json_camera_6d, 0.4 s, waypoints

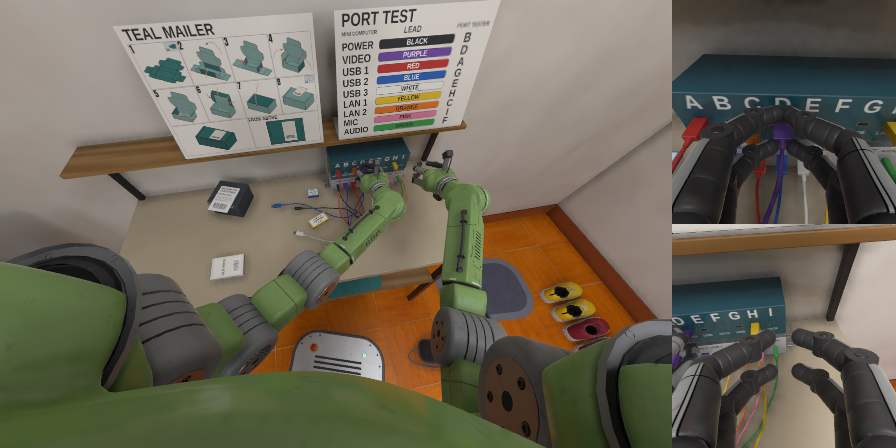R 292 -181 746, -8 -50 86, 100 -7 5, 13, tips 18 -14 146, 18 15 146, -18 15 146, -18 -14 146. L 109 -200 830, -18 -60 78, 98 -16 10, 0, tips 18 3 145, 18 -6 145, -18 -12 147, -18 10 147. Base. Camera 735, 0 -52 -85
{"right": {"position": [0.292, -0.181, 0.746], "rotation": [-0.037, -0.861, -0.507, 0.996, -0.070, 0.046], "gripper": 0.013, "thumb": [0.018, -0.014, 0.146], "index": [0.018, 0.015, 0.146], "middle": [-0.018, 0.015, 0.146], "ring": [-0.018, -0.014, 0.146]}, "left": {"position": [0.109, -0.200, 0.830], "rotation": [-0.063, -0.782, -0.620, 0.982, -0.160, 0.102], "gripper": 0.000, "thumb": [0.018, 0.003, 0.145], "index": [0.018, -0.006, 0.145], "middle": [-0.018, -0.012, 0.147], "ring": [-0.018, 0.010, 0.147]}, "base": [0.000, 0.000, 0.000]}

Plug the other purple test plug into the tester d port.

{"right": {"position": [0.292, -0.182, 0.747], "rotation": [-0.039, -0.862, -0.506, 0.996, -0.071, 0.045], "gripper": 0.013, "thumb": [0.018, -0.013, 0.147], "index": [0.018, 0.015, 0.146], "middle": [-0.018, 0.014, 0.146], "ring": [-0.018, -0.014, 0.147]}, "left": {"position": [0.108, -0.203, 0.833], "rotation": [-0.063, -0.777, -0.626, 0.982, -0.159, 0.099], "gripper": 0.000, "thumb": [0.018, -0.023, 0.127], "index": [0.018, 0.031, 0.117], "middle": [-0.018, 0.031, 0.116], "ring": [-0.018, -0.032, 0.115]}, "base": [0.000, 0.000, 0.000]}
